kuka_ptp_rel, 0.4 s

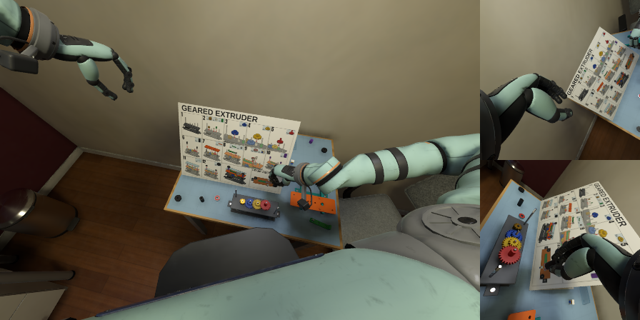R joints 43 79 -82 140 26 -54 81, 310 -202 137, 3 -1 -100, 82 57 2, 6, tips 13 30 104, 21 50 105, 6 48 105. L joints 90 76 -65 113 120 -70 30, 465 159 437, 1 0 -100, -66 75 -1, 20, tips 13 -23 105, 20 -56 105, 5 -56 105. Torso joints 303. Base. Head -13 54. Camera 97 -16 678, 51 -13 -85, -22 -98 1

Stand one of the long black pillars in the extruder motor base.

R: PTP_REL {A1 14.97, A2 -13.85, A3 -4.41, A4 -2.74, A5 14.07, A6 0.01, A7 -14.55}
R: GRIP(0.0)
L: PTP_REL {A1 -0.06, A2 0.06, A3 0.00, A4 0.11, A5 -0.06, A6 0.07, A7 0.02}
L: GRIP(20.8)
